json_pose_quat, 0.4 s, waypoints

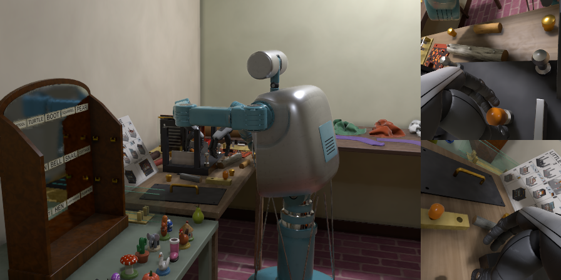R 360 43 103, -1 0 -100, 50 86 0, 40, tips 15 20 125, 23 74 126, 6 74 125. L 541 0 88, 16 28 -95, 47 82 32, 31, tips 15 -24 125, 24 -70 126, 7 -69 125. Base. Camera -633 1909 644, 48 -85 -22, -87 -49 0
{"right": {"position": [0.360, 0.043, 0.103], "rotation": [0.006, -0.261, -0.965, 0.000], "gripper": 0.040, "thumb": [0.015, 0.020, 0.125], "index": [0.023, 0.074, 0.126], "middle": [0.006, 0.074, 0.125]}, "left": {"position": [0.541, 0.000, 0.088], "rotation": [0.040, 0.252, 0.954, 0.158], "gripper": 0.031, "thumb": [0.015, -0.024, 0.125], "index": [0.024, -0.070, 0.126], "middle": [0.007, -0.069, 0.125]}, "base": [0.000, 0.000, 0.000]}

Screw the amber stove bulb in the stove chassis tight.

{"right": {"thumb": [0.015, 0.019, 0.125], "index": [0.023, 0.075, 0.126]}, "left": {"position": [0.542, 0.000, 0.087], "rotation": [-0.035, -0.207, 0.966, 0.154], "thumb": [0.016, -0.023, 0.125]}}
